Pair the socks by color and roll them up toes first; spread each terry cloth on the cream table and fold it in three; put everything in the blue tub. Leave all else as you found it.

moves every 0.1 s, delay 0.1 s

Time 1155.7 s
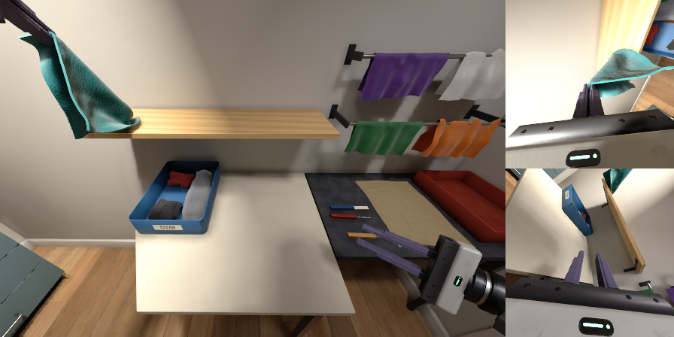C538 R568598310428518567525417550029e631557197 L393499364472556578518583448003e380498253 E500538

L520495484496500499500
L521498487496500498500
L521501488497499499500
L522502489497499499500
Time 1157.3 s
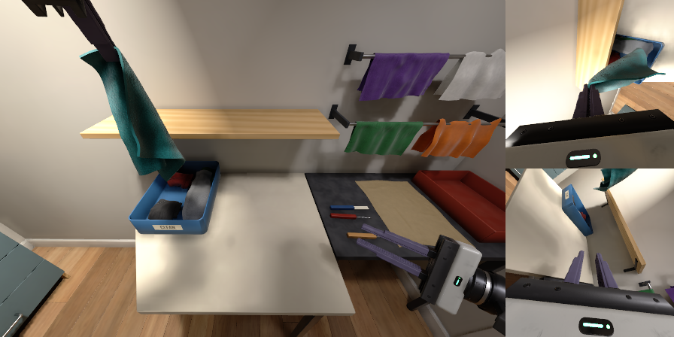C538 R568598310428518567525417550029e631557197 L435507347473570566526571435003e396484257 E500538

L523511499497500498500
L524511499497499499500
L524511500497499499500
L524512500497499499500
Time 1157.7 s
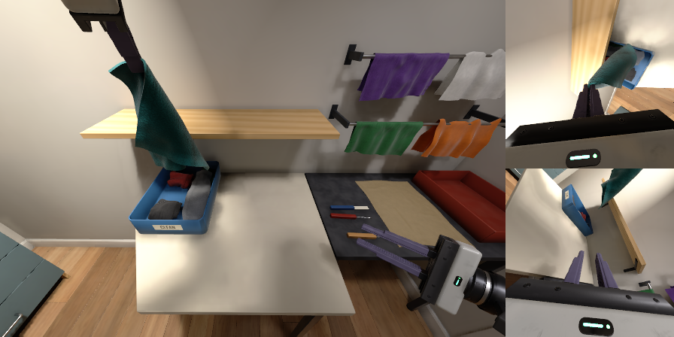C538 R568598310428518567525417550029e631557197 L445511346474573563528568432003e402482262 E500538

L523513499498499499500
L523514499498499499500e516496507
L523515500497499498500e517497507
L523515500497499498500
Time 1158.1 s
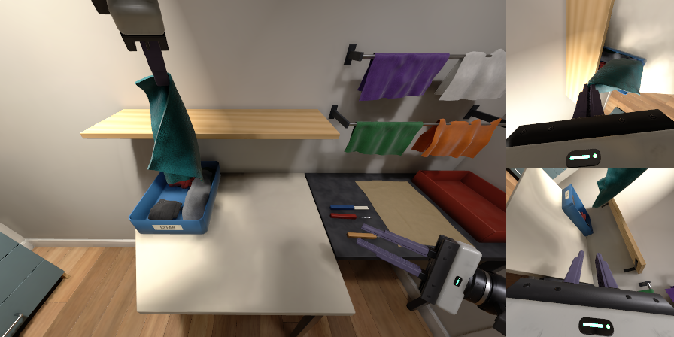C538 R568598310428518567525417550029e631557197 L455517346474576560530565430003e410481266 E500538

L522515500
L522515500498500499500
L518512500498500499500
L513509501498499499500
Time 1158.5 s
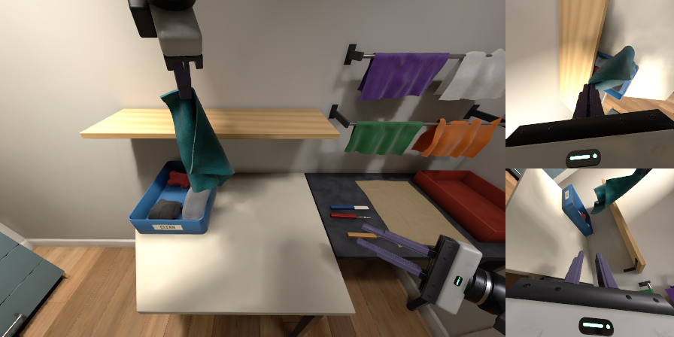C538 R568598310428518567525417550029e631557197 L465524346475578557532562429003e417481270 E500538

L506505501
L501501500
hold
hold
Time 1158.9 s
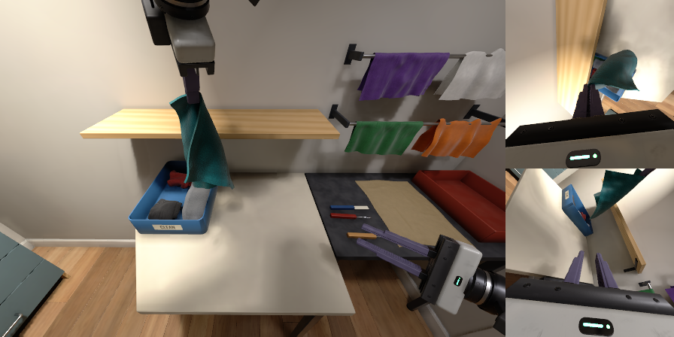C538 R568598310428518567525417550029e631557197 L467526346475579556533561428003e420481272 E500538

hold
hold
L500500500
hold
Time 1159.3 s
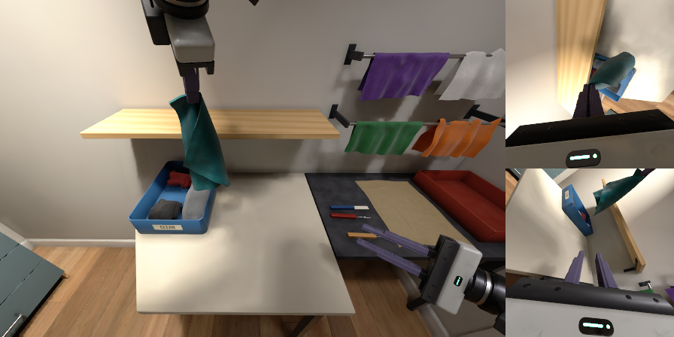C538 R568598310428518567525417550029e631557197 L467526346475579556533561428003e420481271 E500538

hold
hold
hold
hold
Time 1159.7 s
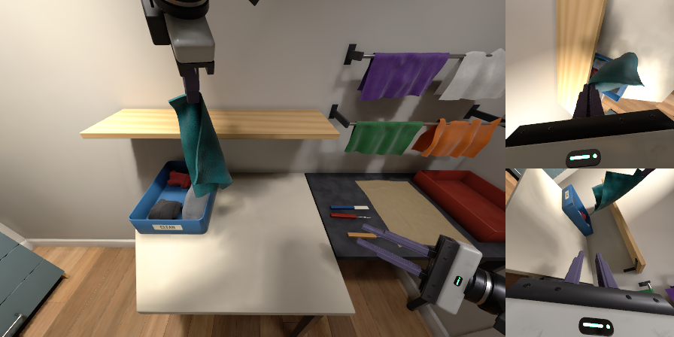C538 R568598310428518567525417550029e631557197 L467526346475579556533561428003e420481271 E500538

hold
hold
hold
hold
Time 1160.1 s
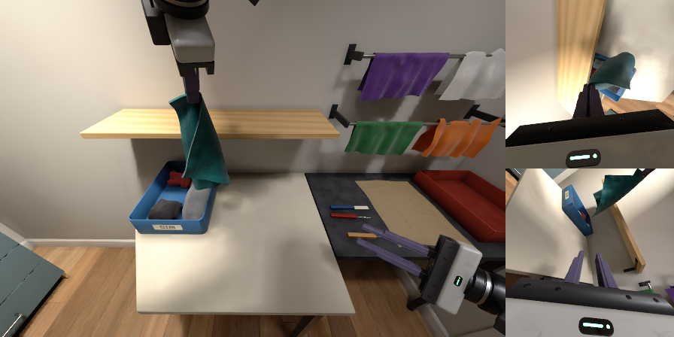C538 R568598310428518567525417550029e631557197 L467526346475579556533561428003e420481271 E500538

hold
hold
hold
hold
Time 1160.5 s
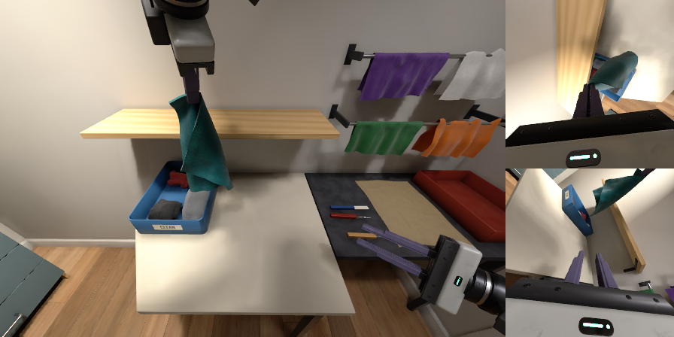C538 R568598310428518567525417550029e631557197 L467526346475579556533561428003e420481271 E500538

hold
hold
hold
hold
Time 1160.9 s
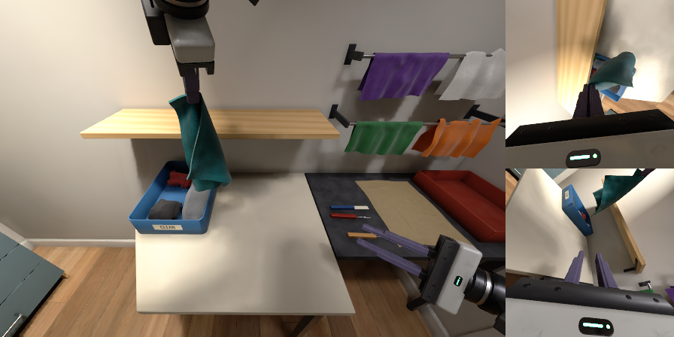C538 R568598310428518567525417550029e631557197 L467526346475579556533561428003e420481271 E500538

hold
hold
hold
hold
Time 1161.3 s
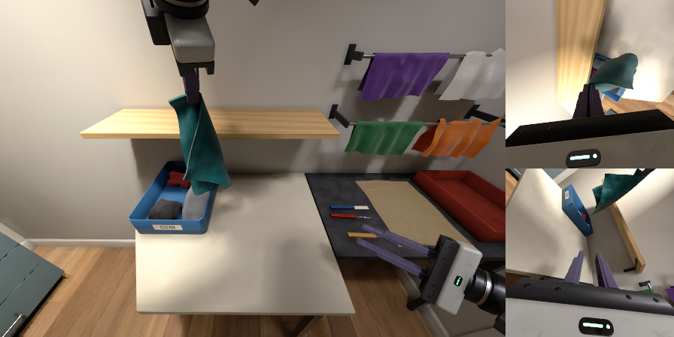C538 R568598310428518567525417550029e631557197 L467526346475579556533561428003e420481271 E500538

hold
hold
hold
hold
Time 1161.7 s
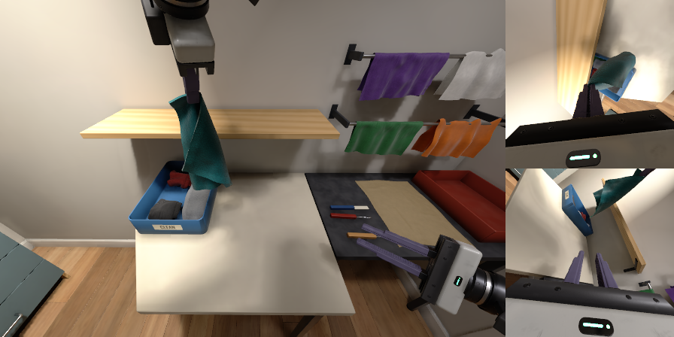C538 R568598310428518567525417550029e631557197 L467526346475579556533561428003e420481271 E500538

hold
hold
hold
hold
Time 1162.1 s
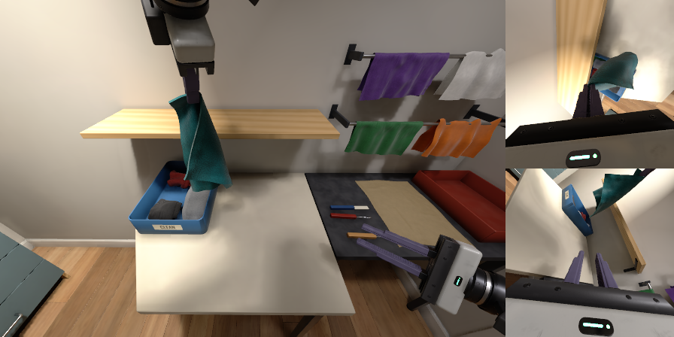C538 R568598310428518567525417550029e631557197 L467526346475579556533561428003e420481271 E500538

hold
hold
hold
hold
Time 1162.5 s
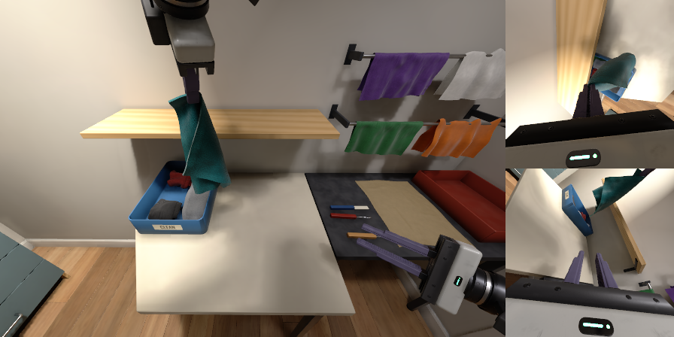C538 R568598310428518567525417550029e631557197 L467526346475579556533561428003e420481271 E500538

hold
hold
hold
hold
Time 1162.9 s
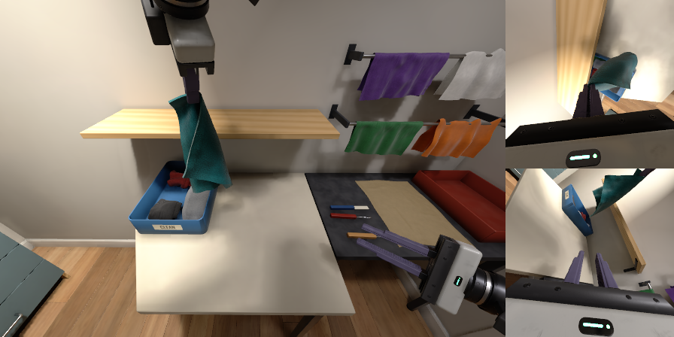C538 R568598310428518567525417550029e631557197 L467526346475579556533561428003e420481271 E500538

hold
hold
hold
hold
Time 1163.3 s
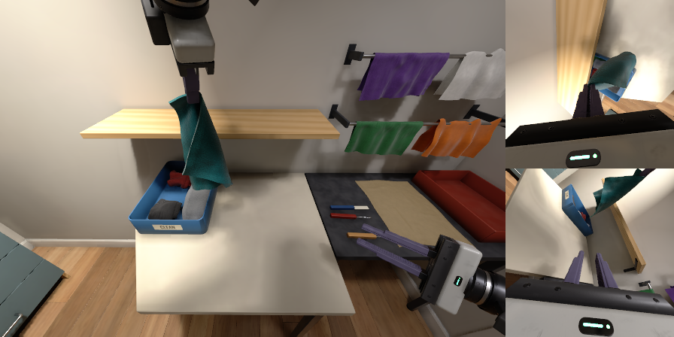C538 R568598310428518567525417550029e631557197 L467526346475579556533561428003e420481271 E500538

hold
hold
hold
hold
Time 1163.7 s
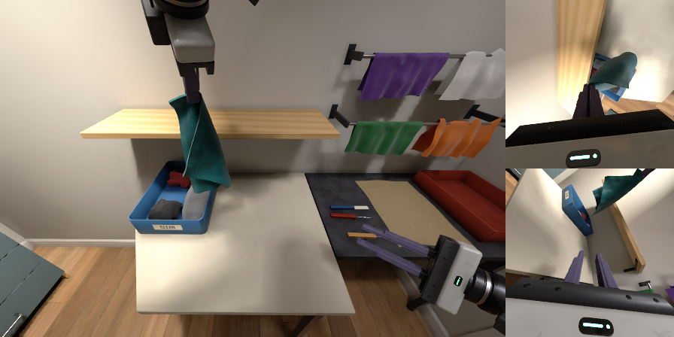C538 R568598310428518567525417550029e631557197 L467526346475579556533561428003e420481271 E500538

hold
hold
hold
hold
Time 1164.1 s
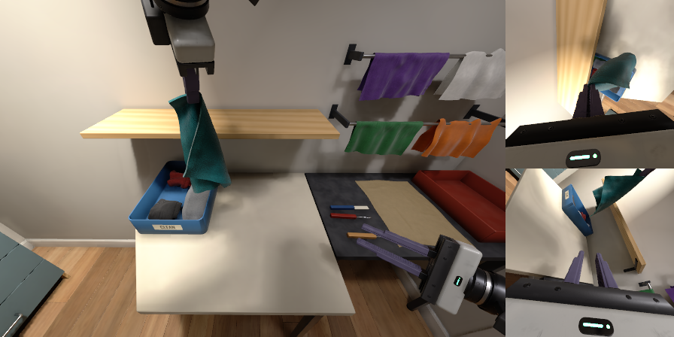C538 R568598310428518567525417550029e631557197 L467526346475579556533561428003e420481271 E500538

hold
hold
hold
hold
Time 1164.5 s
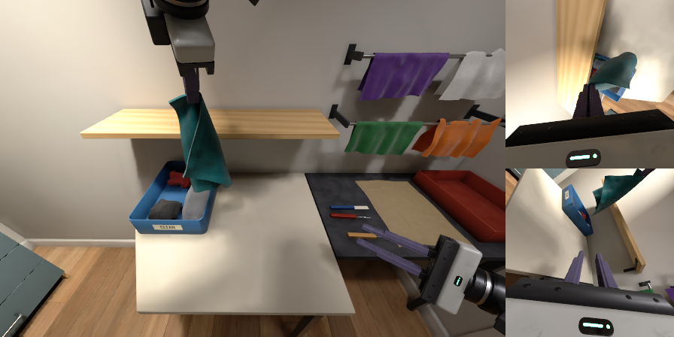C538 R568598310428518567525417550029e631557197 L467526346475579556533561428003e420481271 E500538

hold
hold
hold
hold
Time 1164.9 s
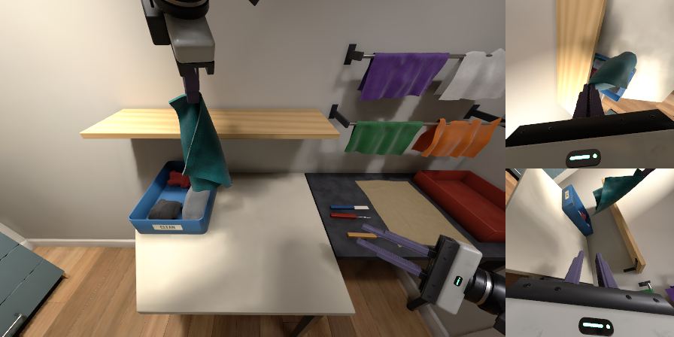C538 R568598310428518567525417550029e631557197 L467526346475579556533561428003e420481271 E500538

hold
hold
hold
hold
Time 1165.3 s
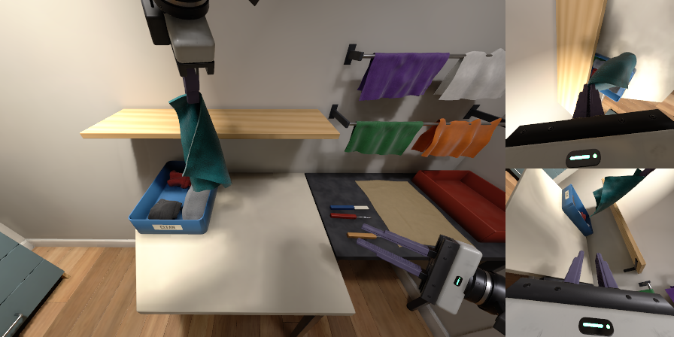C538 R568598310428518567525417550029e631557197 L467526346475579556533561428003e420481271 E500538

hold
hold
hold
hold
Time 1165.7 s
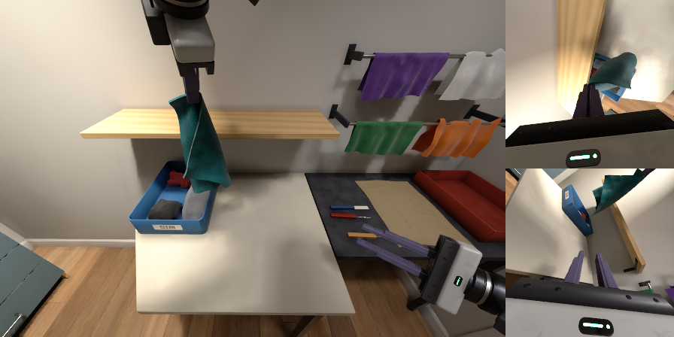C538 R568598310428518567525417550029e631557197 L467526346475579556533561428003e420481271 E500538

hold
hold
hold
hold
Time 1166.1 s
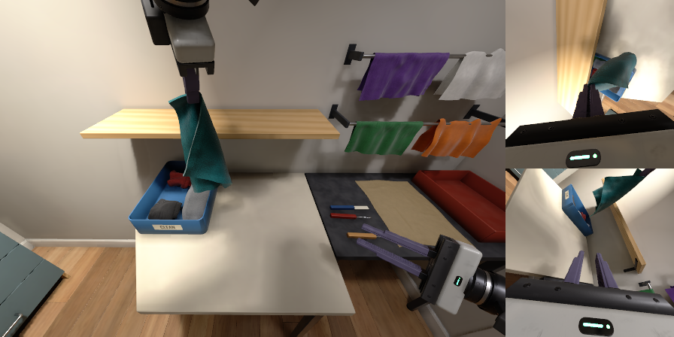C538 R568598310428518567525417550029e631557197 L467526346475579556533561428003e420481271 E500538

hold
hold
hold
hold
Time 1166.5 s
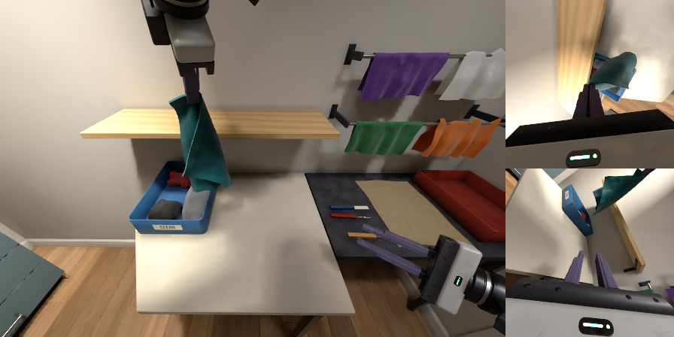C538 R568598310428518567525417550029e631557197 L467526346475579556533561428003e420481271 E500538

hold
L501501500499497499500
L502501500499494498500
L502503500498491497500
L502503500497488496500
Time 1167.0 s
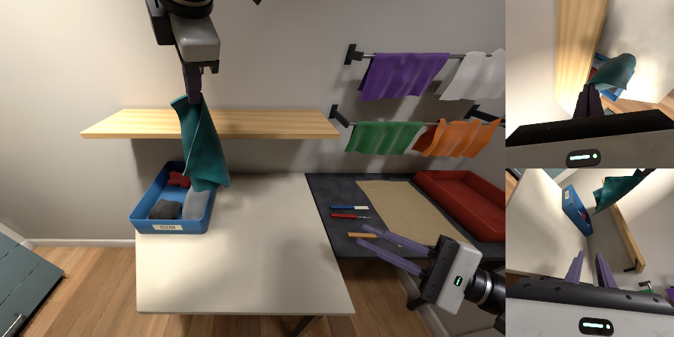C538 R568598310428518567525417550029e631557197 L468526346473580553538560430003e421481272 E500538

L503504500497487496500
L503504500498487496500
L503503500498487496500
L503503499497487496500
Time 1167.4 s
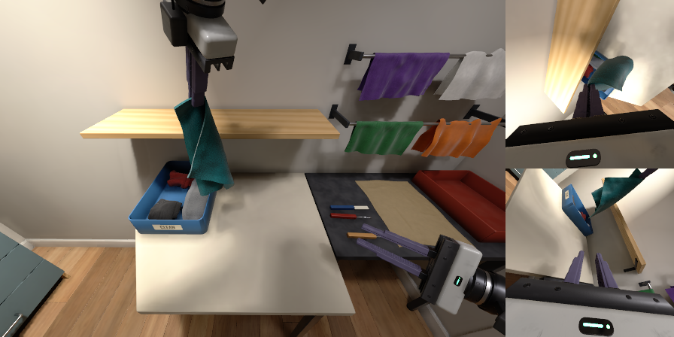C538 R568598310428518567525417550029e631557197 L469528346468584544555554436003e428482275 E500538

L503504499497487497500
L503504500498487496500
L503503500498487496500
L503503499497487496500
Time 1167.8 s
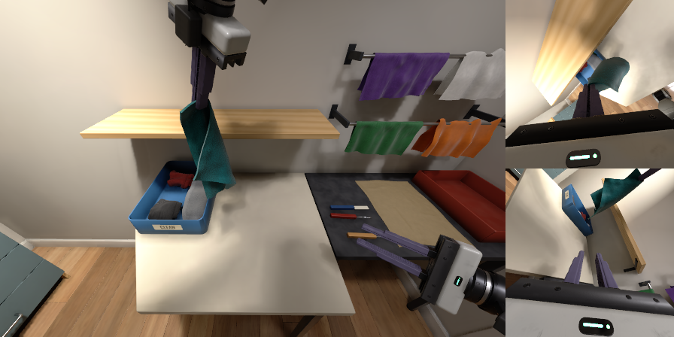C538 R568598310428518567525417550029e631557197 L470529346465587534570548447003e434483278 E500538

L504503499498487496500
L504504499498487496500
L503504499497487497500
L503503499497487496500
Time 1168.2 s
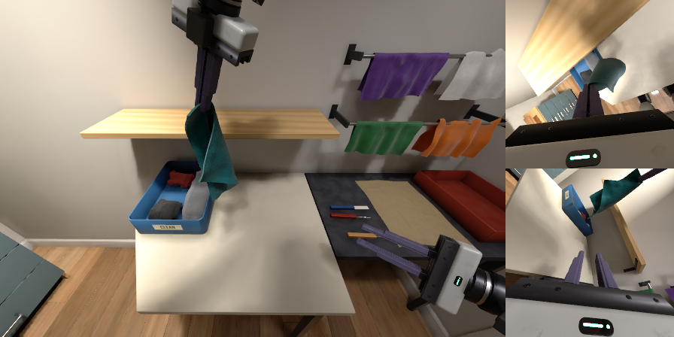C538 R568598310428518567525417550029e631557197 L472531346465591523582542460003e441486280 E500538

L504504499498487496500
L503503499498487496500
L503503498498487496500
L504503498497487496500
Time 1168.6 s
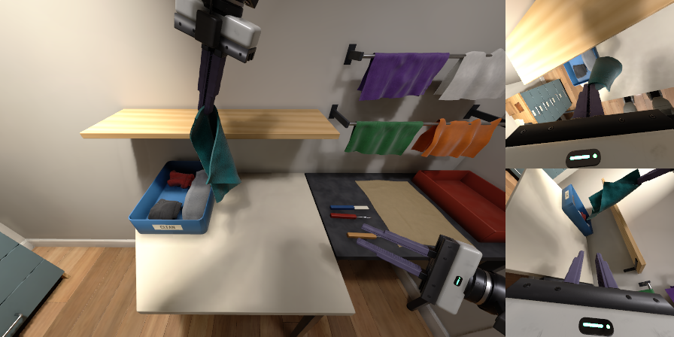C538 R568598310428518567525417550029e631557197 L473532345467594512590535476003e446489283 E500538

L504503498497487497500
L504504499498487497500
L503503499500486497500e510504501
L503503499500486497500
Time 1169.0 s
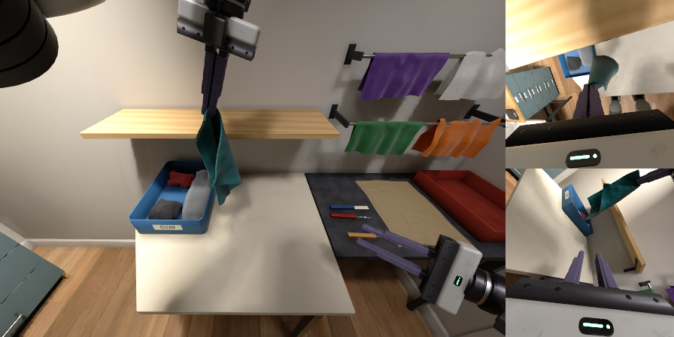C538 R568598310428518567525417550029e631557197 L475534344470595503595530493003e452494285 E500538

L503502499501487497500
L503504500502487497500
L503504500502486497500
L503503499502486497500
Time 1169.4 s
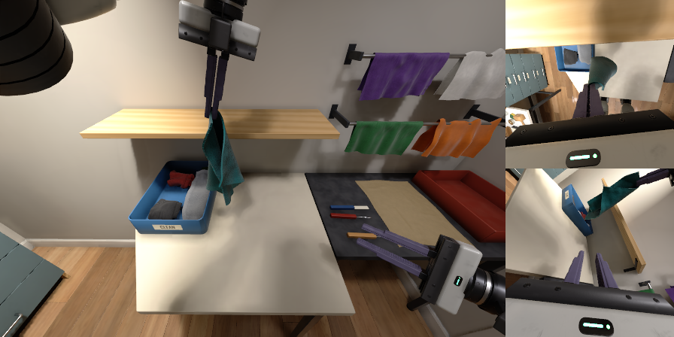C538 R568598310428518567525417550029e631557197 L476535344475597499596525514003e454495286 E500538

L504503499502486497500
L503503500502487497500
L503503500501487497500
L503503499501486497500e499498499
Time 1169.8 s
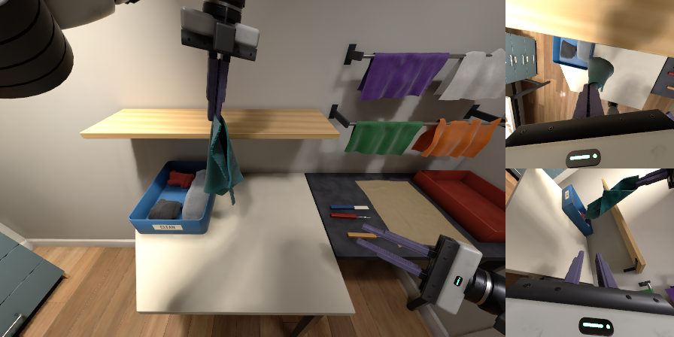C538 R568598310428518567525417550029e631557197 L478537344479598497592521534003e453496287 E500538

L504503499502486497500
L503503499502487497500
L503503499501487497500
L503503500501486497500
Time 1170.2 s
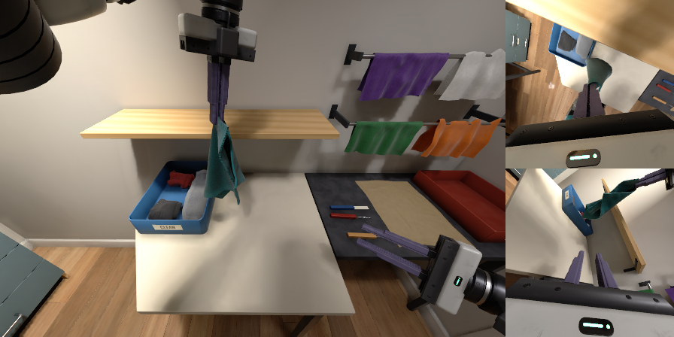C538 R568598310428518567525417550029e631557197 L479538343485599495584516552003e452495286 E500538

L503503500502486497500
L503503499502487497500
L503503499502487497500
L503503500502486498500
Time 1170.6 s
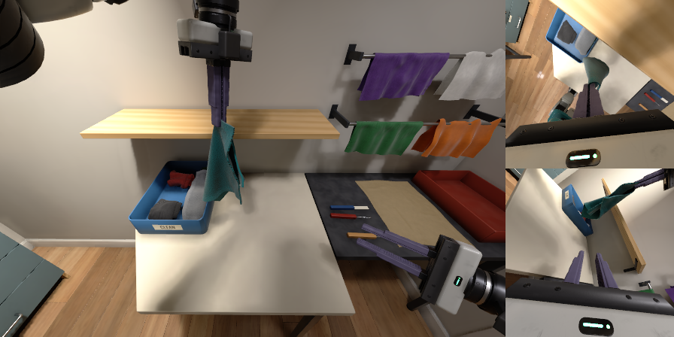C538 R568598310428518567525417550029e631557197 L481540343490599495572511569003e449494286 E500538

L503503500501486497500
L502503499501486497500
L502503499502487497500
L502503499502487497500
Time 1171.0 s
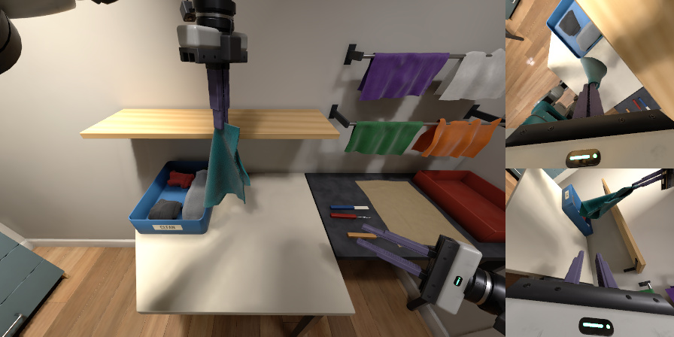C538 R568598310428518567525417550029e631557197 L482541343495600495556506583003e445493286 E500538

L502502500501489498500
L501501500501492499500
L501501500
hold
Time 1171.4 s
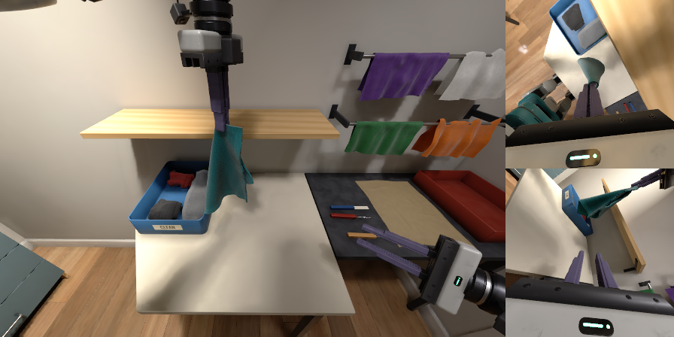C538 R568598310428518567525417550029e631557197 L482542343498600497544503590003e441492285 E500538

hold
hold
hold
hold
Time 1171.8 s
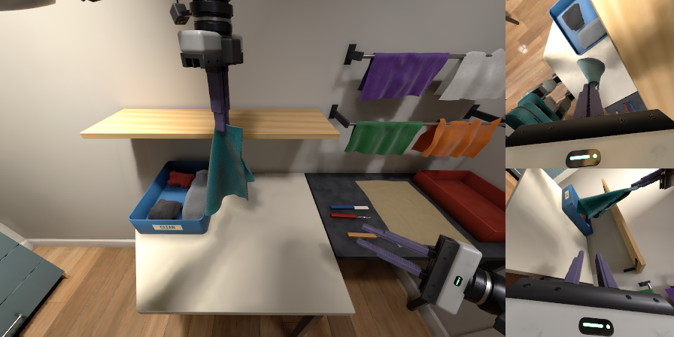C538 R568598310428518567525417550029e631557197 L483542343498600497544503590003e441491285 E500538

hold
hold
hold
hold
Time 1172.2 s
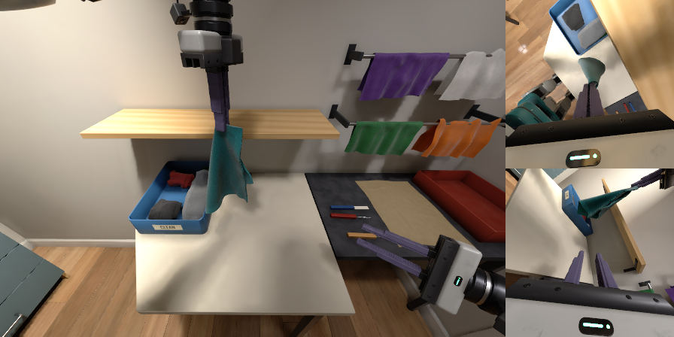C538 R568598310428518567525417550029e631557197 L483542343498600497544503590003e441492285 E500538

hold
hold
hold
hold
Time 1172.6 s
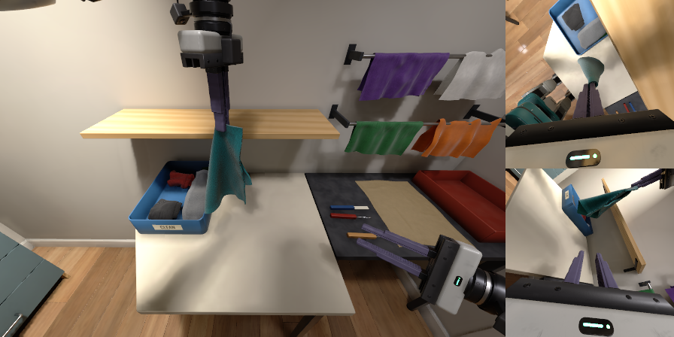C538 R568598310428518567525417550029e631557197 L483542343498600497544503590003e441492285 E500538

hold
hold
hold
hold
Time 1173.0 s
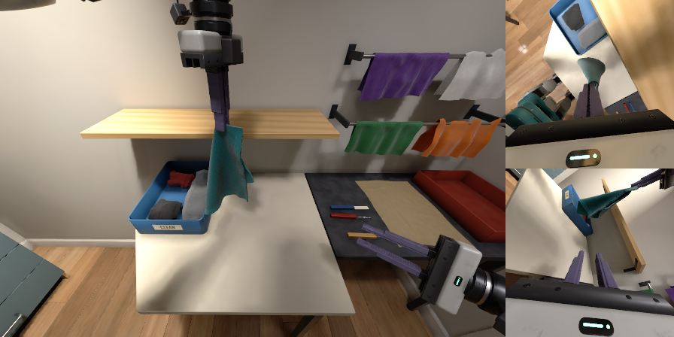C538 R568598310428518567525417550029e631557197 L483542343498600497544503590003e441492285 E500538

hold
hold
hold
hold
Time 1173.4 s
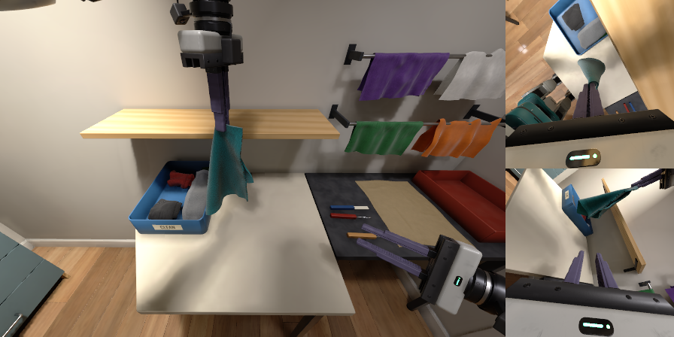C538 R568598310428518567525417550029e631557197 L483542343498600497544503590003e441492285 E500538

hold
hold
hold
hold
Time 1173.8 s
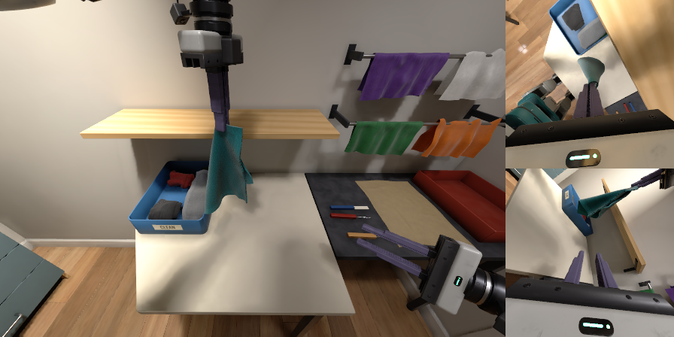C538 R568598310428518567525417550029e631557197 L483542343498600497544503590003e441492285 E500538

hold
L500500500500497500500
L500500500500495500500
L500500500500493500500
L500500500500492500500
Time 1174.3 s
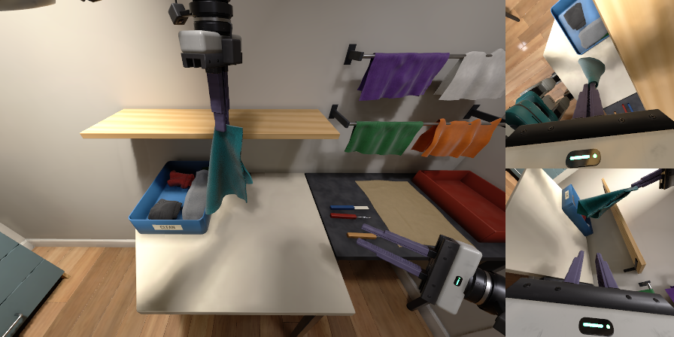C538 R568598310428518567525417550029e631557197 L482542343498600497539504592003e441492285 E500538

L501500500500491500500
L501500500500490500500
L500500500500491500500
L499500500500491500500
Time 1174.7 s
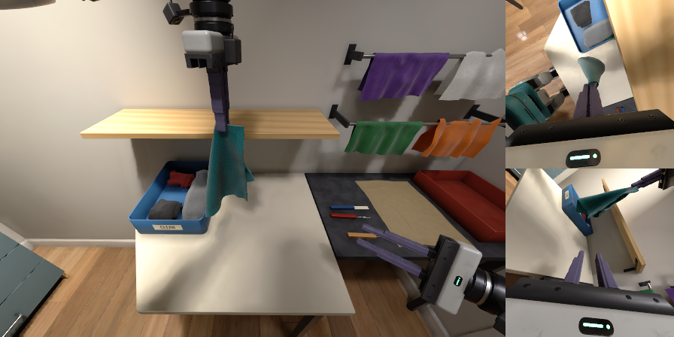C538 R568598310428518567525417550029e631557197 L483542343499600497526504596003e441491285 E500538

L499500500500490500500
L500500500500491500500
L500500500500493500500
L501500500500495500500
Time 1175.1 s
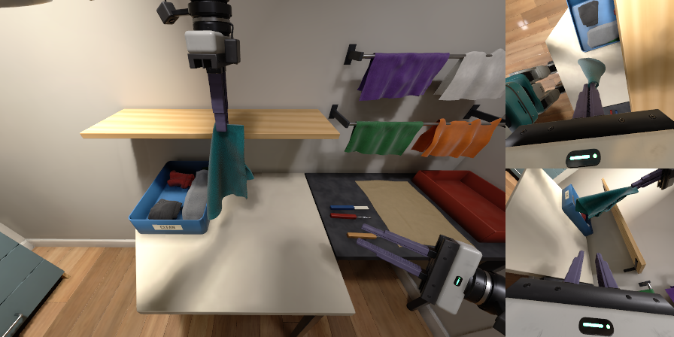C538 R568598310428518567525417550029e631557197 L483542343499600496513504599003e441491285 E500538

L500500500500497500500
hold
hold
hold
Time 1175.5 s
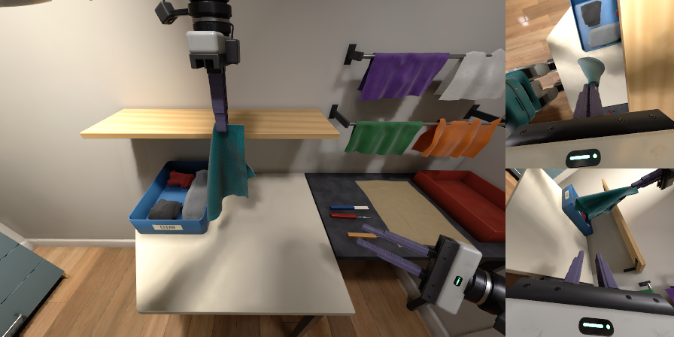C538 R568598310428518567525417550029e631557197 L483542343500600496510504599003e441491285 E500538

hold
hold
R501501500499500499500
R503504501497501498500
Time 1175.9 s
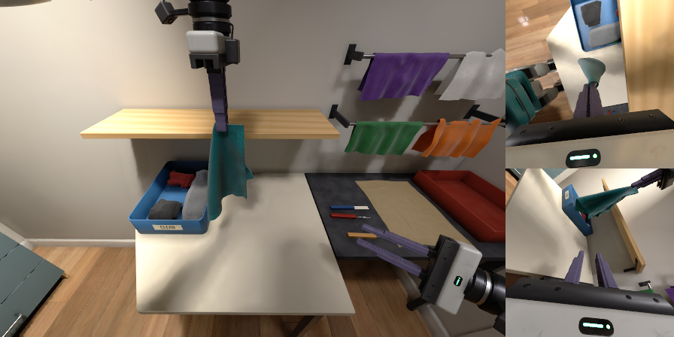C538 R568598310428519567525417550029e631557197 L483542343500600496510504599003e441491285 E500538

R504508502495501497500e503493504
R505510502493501496500e504491506
R507512503491501495500e506486510
R507513505490502494500e507483514
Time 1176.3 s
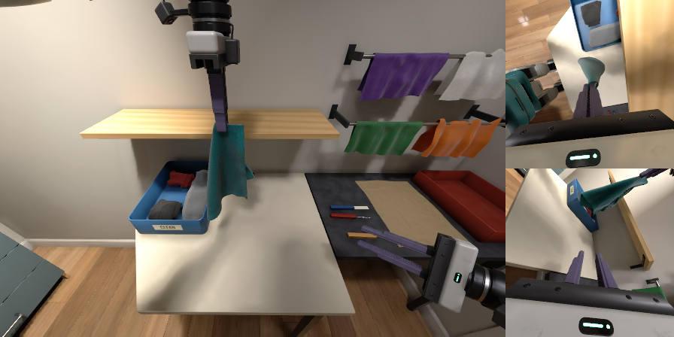C538 R571602311430528566521420557029e632554198 L482542343500600496510504599003e441491285 E500538

R506513508490503494500
R504513509490503494500 L500500500
R501512512491503494500
R496510515491504496500
